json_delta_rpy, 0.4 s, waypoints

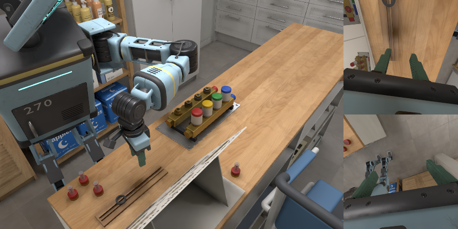R 307 -394 344, 0 0 -100, 0 -100 0, 110. L 462 136 105, -1 1 -100, -100 6 1, 43. Base. Camera 989 -93 763, -62 43 -65, 59 80 -3

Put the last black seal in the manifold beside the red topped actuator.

{"right": {"position": {"x": -0.2, "y": -0.1, "z": 0.3}, "rotation": {"roll": 0.1, "pitch": 0.0, "yaw": 0.0}}, "left": {"position": {"x": 46.0, "y": -103.6, "z": -33.4}, "rotation": {"roll": -0.1, "pitch": -0.3, "yaw": -0.1}}, "base": {"forward": -0.1, "left": 0.0, "turn_left": 0.0}}
